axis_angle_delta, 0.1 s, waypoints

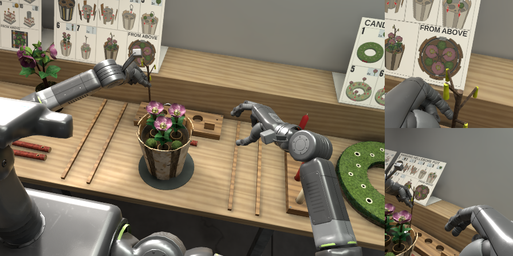R 417 -345 1176, 22 58 -79, 88 23 41, 66, tips 15 6 124, 24 87 125, 7 87 125, -10 40 66, -21 39 60. L 678 -14 1065, 32 -56 -77, -87 -50 0, 6, tips 15 -31 124, 15 -61 125, 6 -44 74, -10 -41 66, -21 -39 59. Base. Camera -194 -288 1796, 68 8 -73, 17 -98 6

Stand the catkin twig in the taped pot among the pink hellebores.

right position: 0.0 0.0 -0.1; rotation: -0.76 0.63 0.17 0.3; gripper: 6.6; thumb: 0.0 0.0 0.0; index: 0.0 -0.1 0.0; middle: 0.0 0.0 0.0; ring: 0.0 0.0 0.0; little: 0.0 0.0 -0.1
left position: 0.0 -0.2 -0.2; rotation: 0.73 0.02 -0.68 0.8; gripper: 0.1; thumb: 0.0 -0.1 0.0; index: 0.0 0.1 0.0; middle: -0.1 0.0 0.0; ring: 0.0 0.0 0.0; little: 0.1 0.0 0.0
base: 0.0 0.0 0.0
